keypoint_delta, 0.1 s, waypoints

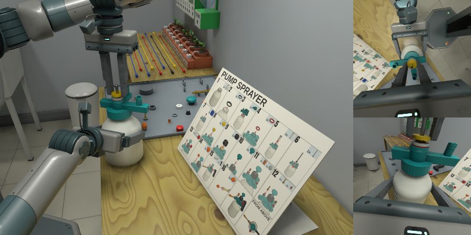R -168 500 755, 27 42 87, 95 0 -30, 117. L -168 359 753, 0 100 0, -96 0 26, 31. Base. Camera 593, 0 51 86, 100 0 0

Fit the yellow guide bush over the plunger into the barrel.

R500500500508499497489500502 L500505500504500498495500501 B500500500
